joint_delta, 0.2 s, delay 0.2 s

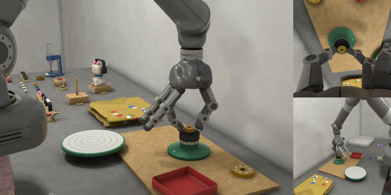R joints -25 37 -39 110 19 53 158, 564 -62 97, -1 1 -100, -90 43 1, 32, tips 0 -30 175, 30 121 160, 0 26 177, -30 121 160. Torso joints 754. Camera -114 -771 453, 58 77 -28, 80 -60 -1

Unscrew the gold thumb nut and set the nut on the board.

R502500502502502496499504t500501501i500503497m500501501r500504496
